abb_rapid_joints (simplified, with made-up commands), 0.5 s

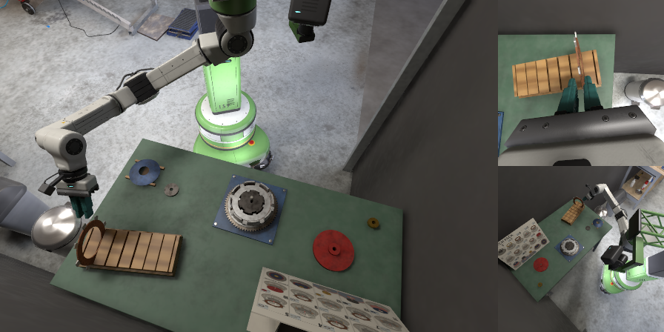R joints 92 64 -56 65 -116 75 -22, 727 -567 188, 53 -17 -83, -32 -95 -1, 16. Torso joints 455. Base. Camera 1136 -158 970, -49 13 -86, 24 97 1
MoveAbsJ [92.5,64.0,-55.7,65.1,-116.0,74.7,-22.3], v10, fine, tool0;
g_MoveTo 15.5;
Set_torso [454.8];
Set_base [0.0,0.0,0.0];

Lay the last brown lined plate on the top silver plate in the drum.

MoveAbsJ [92.1,63.8,-55.8,64.6,-116.5,74.0,-21.8], v20, fine, tool0;
